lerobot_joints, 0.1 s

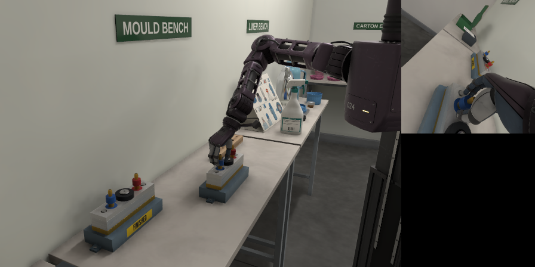R joints 108 64 -148 118 29 -24 65, 434 -235 120, 2 -3 -100, 87 49 0, 32, tips 13 17 105, 20 61 105, 5 62 106, -8 34 55, -18 33 49. Torso joints 759. Base. Camera 703 755 559, -19 -93 -32, -98 19 0
{"j1.pos": 108.0, "j2.pos": 63.8, "j3.pos": -147.7, "j4.pos": 118.4, "j5.pos": 28.5, "j6.pos": -23.7, "j7.pos": 65.1, "grip.pos": 40, "thumb_x.pos": 12.9, "thumb_y.pos": 17.1, "thumb_z.pos": 104.7, "index_x.pos": 19.5, "index_y.pos": 61.4, "index_z.pos": 105.3, "middle_x.pos": 4.9, "middle_y.pos": 61.7, "middle_z.pos": 105.8, "ring_x.pos": -8.5, "ring_y.pos": 33.7, "ring_z.pos": 55.1, "little_x.pos": -18.0, "little_y.pos": 32.7, "little_z.pos": 48.6, "t1.pos": 758.8, "forward.pos": 0.0, "left.pos": 0.0, "turn_left.pos": 0.0}

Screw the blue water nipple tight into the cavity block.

{"j1.pos": 108.2, "j2.pos": 64.2, "j3.pos": -147.6, "j4.pos": 115.2, "j5.pos": 43.7, "j6.pos": -16.5, "j7.pos": 43.0, "grip.pos": 39, "thumb_x.pos": 12.8, "thumb_y.pos": 17.2, "thumb_z.pos": 104.7, "index_x.pos": 19.3, "index_y.pos": 62.0, "index_z.pos": 105.4, "middle_x.pos": 4.9, "middle_y.pos": 61.6, "middle_z.pos": 105.8, "ring_x.pos": -8.8, "ring_y.pos": 33.7, "ring_z.pos": 54.5, "little_x.pos": -18.0, "little_y.pos": 32.8, "little_z.pos": 49.5, "t1.pos": 758.8, "forward.pos": 0.0, "left.pos": 0.1, "turn_left.pos": 0.0}
